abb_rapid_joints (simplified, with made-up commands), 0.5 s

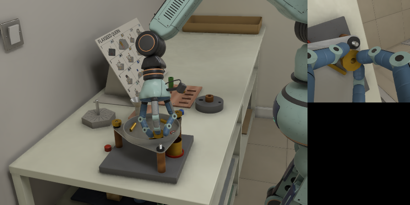R joints -33 42 93 40 44 -45, 406 411 148, -20 45 -87, 69 69 20, 18, tips 0 -23 146, 5 2 138, -20 12 147. Torso joints 318. Base. Camera 87 1248 647, 33 -85 -41, -94 -34 -5
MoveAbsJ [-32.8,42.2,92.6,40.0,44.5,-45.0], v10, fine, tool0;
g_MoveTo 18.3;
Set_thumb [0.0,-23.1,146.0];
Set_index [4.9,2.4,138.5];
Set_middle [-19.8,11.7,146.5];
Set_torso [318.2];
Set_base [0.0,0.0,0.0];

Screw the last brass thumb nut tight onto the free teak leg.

MoveAbsJ [-33.9,42.9,96.1,50.7,40.0,-55.0], v100, fine, tool0;
g_MoveTo 3.4;
Set_thumb [0.0,-8.3,139.6];
Set_index [4.8,2.4,138.5];
Set_middle [-8.2,-6.7,137.7];
Set_base [0.0,-0.1,0.0];
